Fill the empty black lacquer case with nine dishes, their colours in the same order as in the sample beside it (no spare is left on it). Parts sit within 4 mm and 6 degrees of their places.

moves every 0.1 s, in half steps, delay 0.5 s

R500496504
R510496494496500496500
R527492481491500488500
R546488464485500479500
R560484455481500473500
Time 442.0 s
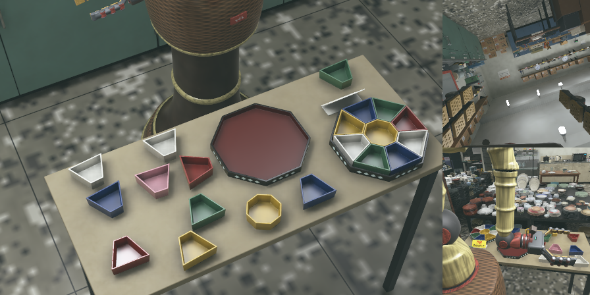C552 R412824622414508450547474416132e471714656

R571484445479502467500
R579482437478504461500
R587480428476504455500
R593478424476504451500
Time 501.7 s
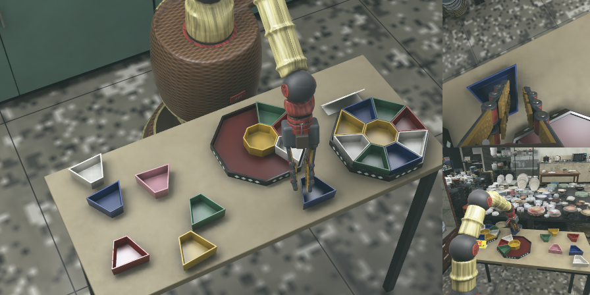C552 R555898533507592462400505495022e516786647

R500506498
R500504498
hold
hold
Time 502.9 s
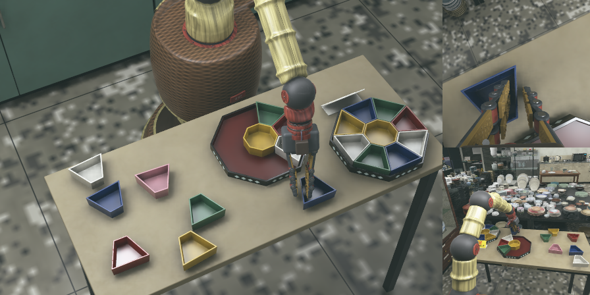C552 R555902532507592461400505495021e516788645

hold
hold
hold
hold
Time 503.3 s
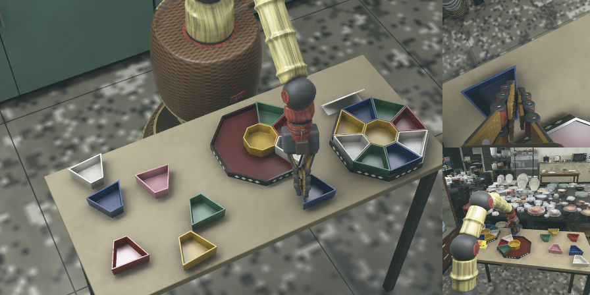C552 R555902532507592461400505495004e516788645

hold
hold
hold
hold
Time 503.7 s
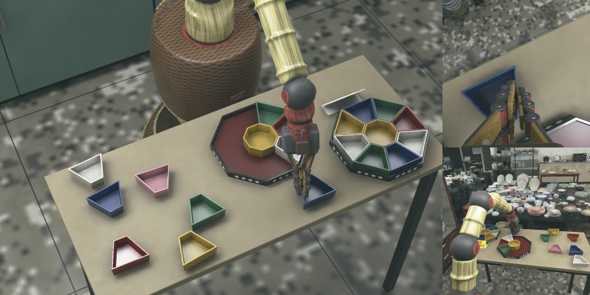C552 R555902532507592461400505495003e516788645

R500472504
R498450504
R494428508
R485428513
R465436530500498500500
R442452549
R421474569
R415490574
R423510565502498500500
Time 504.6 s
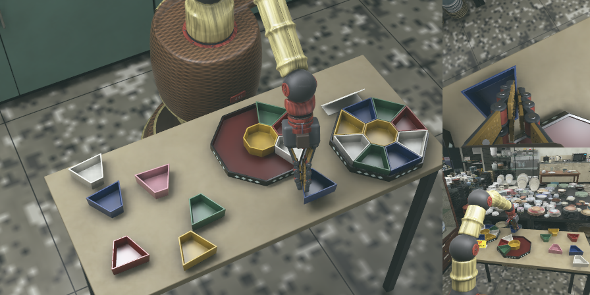C552 R554893532507592461400505494003e514783650

R440520549
R465522528502500502500
R485516515
R496506506
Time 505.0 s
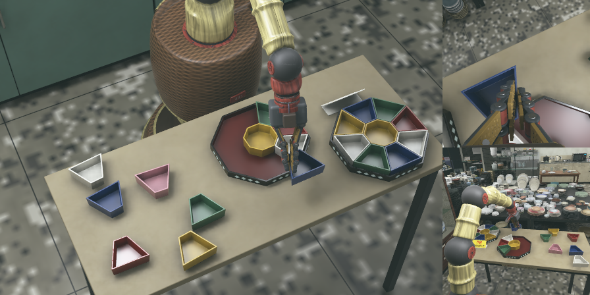C552 R544885541508592461400506493003e508777659

hold
hold
R500496502
R500500502
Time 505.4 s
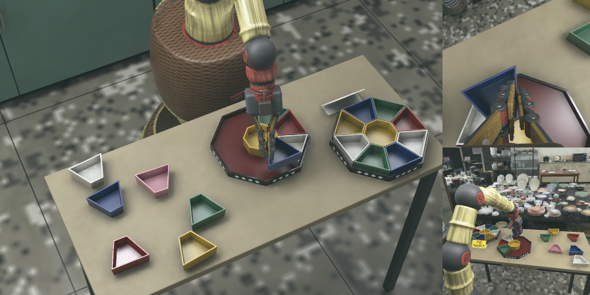C552 R532889552508592461400505493003e503773667

R500506502
R500508502498500498500
R500508502
R500506504500500498500
R500506504
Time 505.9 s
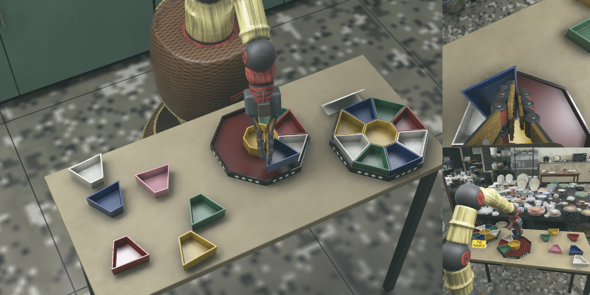C552 R532890552507592462400505493003e503773667

R498506504
R498506506
R500506506
R500506506
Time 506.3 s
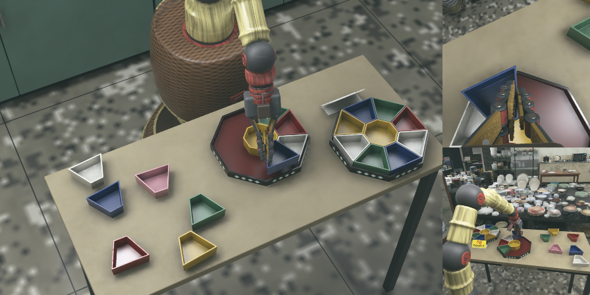C552 R532892552508592461400506493003e503774667

R500506506
R500506506
R500506504
R500508502
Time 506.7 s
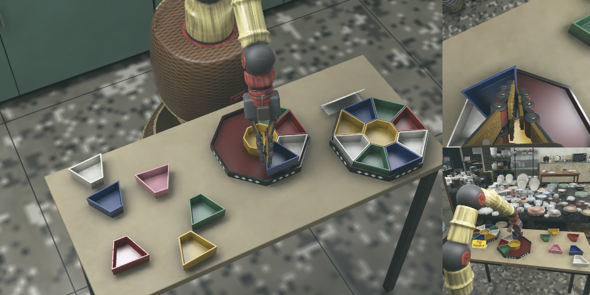C552 R531894553508592461400506493003e503774666

R498508502
R498508502
R500506502
R500506502
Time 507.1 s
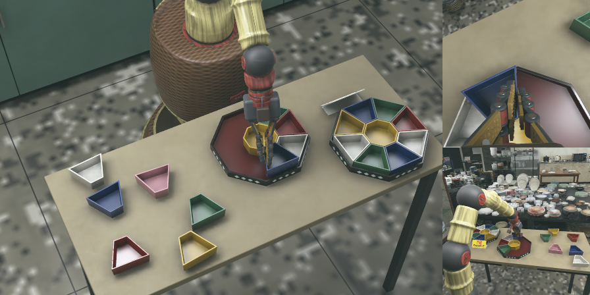C552 R532896554508592461400506493003e503775666

R500506502
R500508502500500500516
hold
hold
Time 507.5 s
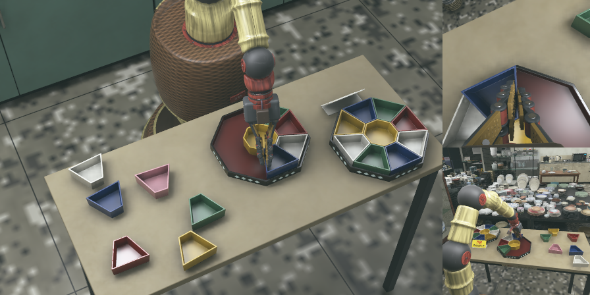C552 R531898554508592461400506493003e503775665

hold
hold
hold
hold
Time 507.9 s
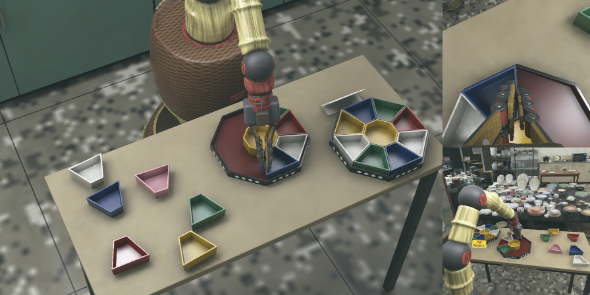C552 R532901554508592462400506493003e504776664

hold
hold
hold
R495472514
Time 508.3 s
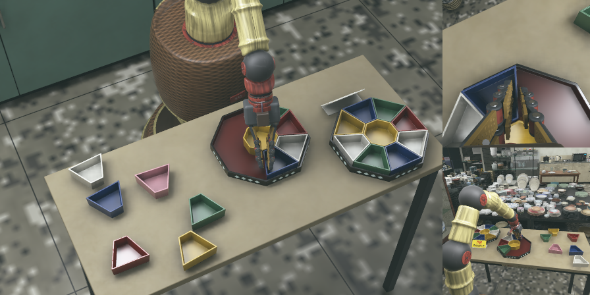C552 R532901554508592462400506493020e504776664

R493448522
R485434521
R472444509
R447456482
R422466454500498500500
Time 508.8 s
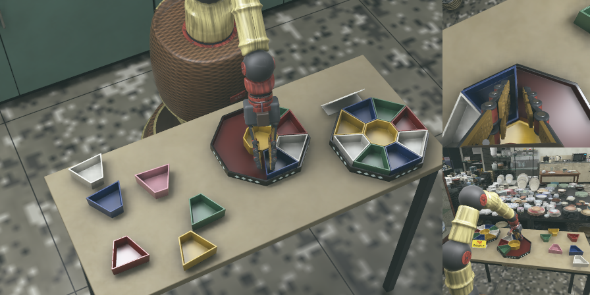C552 R532900554508592462400506493022e504776664

R405480438
R399488429500496500500
R399492427500496502500
R399496425
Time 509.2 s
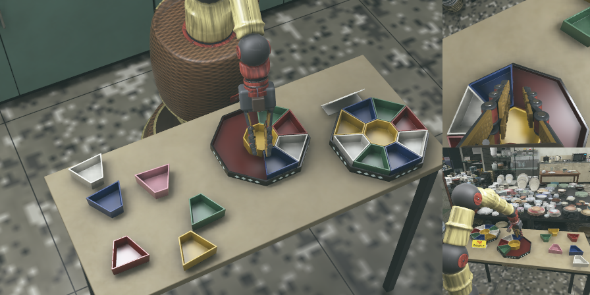C552 R526888556508592461400506493022e500772671

R401500426498498502500
R405506426498498502500
R417514430
R433524437498498502500
